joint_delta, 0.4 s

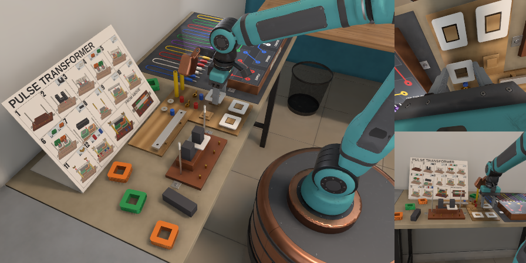R joints 30 -13 129 0 60 -2, 438 -221 39, 6 -3 -100, 48 88 0, 57. Camera 575 638 726, -5 -71 -70, -100 8 0

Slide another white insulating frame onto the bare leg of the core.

R426500439506562390490
